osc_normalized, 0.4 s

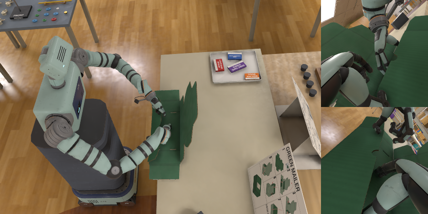R 520 -51 13, 2 3 -100, 22 97 3, 81, tips 13 -11 102, 18 89 104, 3 90 105. L 495 54 58, 31 -35 -88, -59 66 -47, 28, tips 14 -11 90, 13 -67 91, 5 -36 62. Base. Camera 660 -950 1519, -10 59 -80, 99 2 -11

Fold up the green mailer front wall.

[0.004, 0.001, -0.003, 0.000, 0.000, 0.000, -0.79, 0.000, 0.000, 0.000, 0.000, 0.000, 0.000, 0.000, 0.000, 0.000, -0.170, 0.015, 0.100, 0.055, 0.032, -0.093, 0.28, 0.000, 0.000, 0.000, 0.000, 0.000, 0.000, 0.000, 0.000, 0.000, 0.000, 0.000, 0.000]
